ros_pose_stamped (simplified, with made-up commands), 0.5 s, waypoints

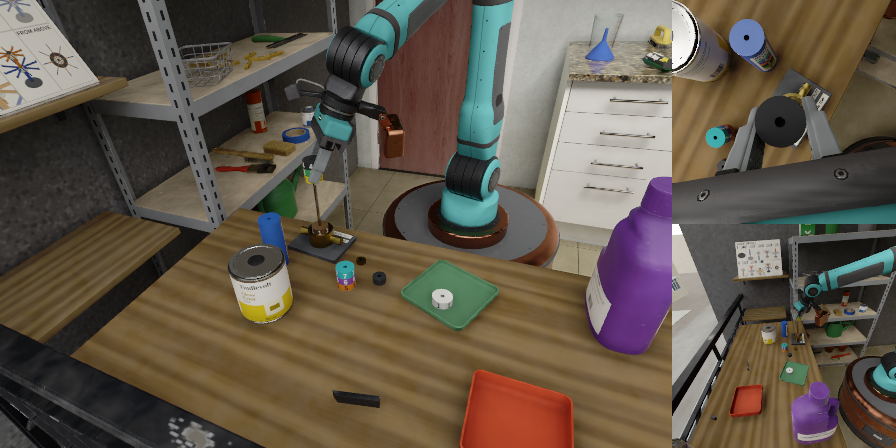R 604 -298 180, 23 -38 -89, -86 -51 0, 34. Camera 1254 -1 542, -76 -31 -57, -31 95 -9
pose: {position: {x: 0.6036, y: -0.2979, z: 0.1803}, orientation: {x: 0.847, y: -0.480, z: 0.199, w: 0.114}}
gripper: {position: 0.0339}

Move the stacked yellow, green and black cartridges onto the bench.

pose: {position: {x: 0.6124, y: -0.2968, z: 0.2060}, orientation: {x: 0.847, y: -0.480, z: 0.200, w: 0.114}}
gripper: {position: 0.0241}
